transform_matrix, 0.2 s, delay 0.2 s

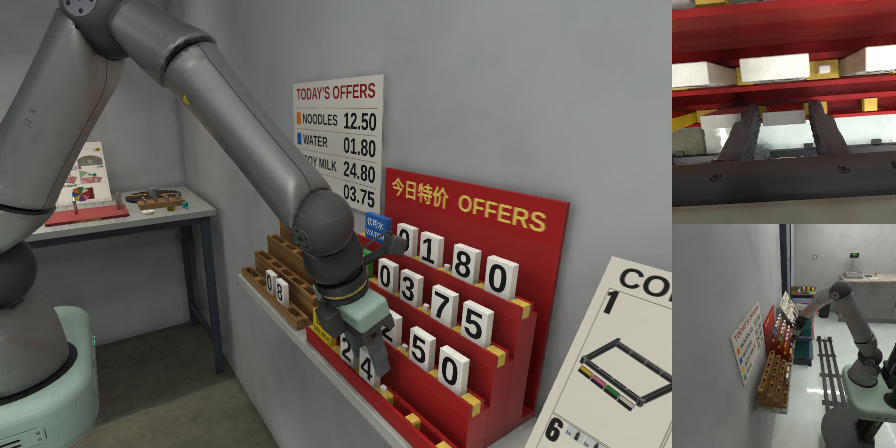R 482 -286 66, 34 1 -94, 2 -100 0, 44. Base. Camera 184 -683 408, 50 82 -28, 85 -52 0
matrix: 0.940 0.015 0.342 0.482 0.013 -1.000 0.008 -0.286 0.342 -0.003 -0.940 0.066; gripper: 0.044
base: 0.000 0.000 0.000

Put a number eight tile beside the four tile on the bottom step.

matrix: 0.939 0.016 0.342 0.483 0.014 -1.000 0.006 -0.266 0.342 -0.001 -0.940 0.137
